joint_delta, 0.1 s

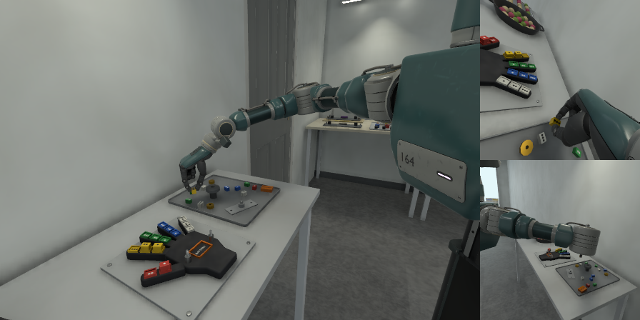R joints 74 77 -88 97 83 -36 2, 558 -349 82, 6 2 -100, 94 34 7, 2, tips 15 34 124, 16 58 125, 6 44 65, -10 41 57, -21 41 52. Torso joints 721. Base. Camera 385 355 407, 2 -95 -31, -100 -1 -3

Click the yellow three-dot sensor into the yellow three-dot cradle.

R519414496426685465219498t501509497i501491497m500500498r500500500l500501499 B500500500
